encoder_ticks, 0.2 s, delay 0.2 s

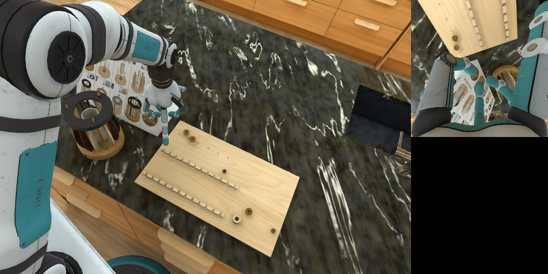R joints -23 34 100 1 47 -98, 565 219 240, -1 1 -100, -50 86 1, 25, tips 0 -21 133, 113 -37 129, 12 17 133, -12 16 132, -113 -37 129. Torso joints 913. Base. Camera 205 -214 954, 45 32 -83, 66 -75 7
1787,2432,3183,2061,2577,933,25,0,-21,133,113,-37,129,12,17,133,-12,16,132,-113,-37,129,913,0,0,2048

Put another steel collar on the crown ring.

1900,2502,3172,2061,2521,967,25,0,-21,133,113,-37,129,12,16,133,-11,16,133,-113,-37,130,913,0,0,2048
